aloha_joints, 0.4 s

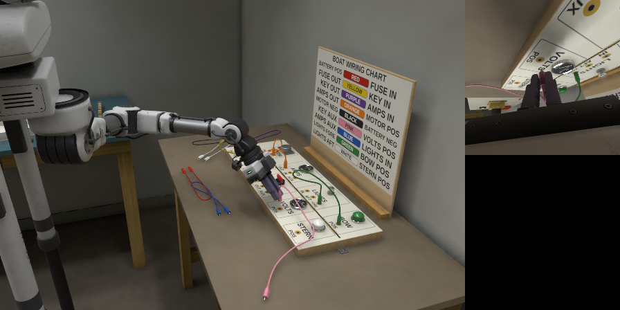R joints -71 77 93 111 -81 -54 6, 782 12 77, 43 -44 -79, 71 70 0, 11. Torso joints 652. Base. Camera 351 -925 700, 27 86 -43, 95 -30 -1
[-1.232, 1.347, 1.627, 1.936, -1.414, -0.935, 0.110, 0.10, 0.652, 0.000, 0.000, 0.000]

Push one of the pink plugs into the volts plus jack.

[-1.232, 1.346, 1.651, 1.931, -1.405, -0.913, 0.111, 0.00, 0.653, 0.000, 0.000, 0.000]
